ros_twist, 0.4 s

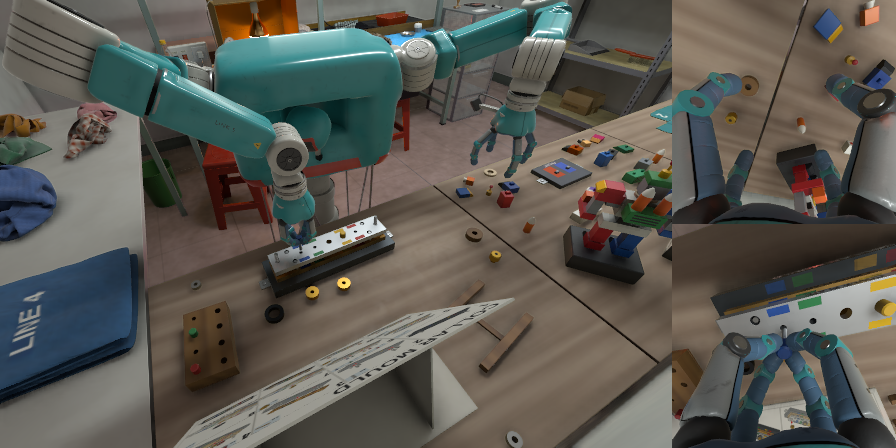R 332 -109 107, -1 0 -100, 77 64 -1, 8, tips 0 -11 122, 12 0 123, 0 10 123, -10 0 123. L 309 379 185, -1 0 -100, -96 28 1, 94, tips 0 54 123, 54 0 123, 0 -54 123, -54 0 123. Base. Camera 804 -151 576, -71 19 -68, 29 96 -3

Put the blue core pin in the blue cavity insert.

right_twist: {linear: {x: -0.001, y: -0.003, z: -0.029}, angular: {x: -0.02, y: -0.04, z: 0.02}}
right_gripper: {position: 0.000}
right_thumb: {thumb_x: 0.000, thumb_y: 0.000, thumb_z: 0.000}
right_index: {index_x: 0.000, index_y: 0.000, index_z: 0.002}
right_middle: {middle_x: 0.000, middle_y: 0.000, middle_z: 0.000}
right_ring: {ring_x: 0.000, ring_y: 0.000, ring_z: 0.000}
left_twist: {linear: {x: 0.000, y: 0.000, z: 0.000}, angular: {x: 0.00, y: 0.00, z: 0.00}}
left_gripper: {position: 0.094}
left_thumb: {thumb_x: 0.000, thumb_y: 0.000, thumb_z: 0.000}
left_index: {index_x: 0.000, index_y: 0.000, index_z: 0.000}
left_middle: {middle_x: 0.000, middle_y: 0.000, middle_z: 0.000}
left_ring: {ring_x: 0.000, ring_y: 0.000, ring_z: 0.000}
cmd_vel: {linear: {x: 0.000, y: 0.000}, angular: {z: 0.000}}
